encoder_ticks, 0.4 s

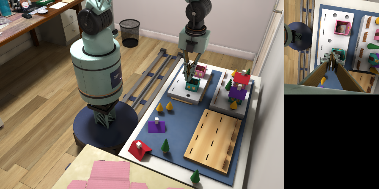R joints 4 25 130 0 25 -95, 584 -39 904, 0 0 -100, 100 1 0, 1. Torso joints 51. Camera 808 -1013 1629, -33 68 -66, 90 44 0
2095,2333,3526,2051,2333,966,1,51

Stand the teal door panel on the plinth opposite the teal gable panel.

2096,2333,3527,2053,2332,964,16,51
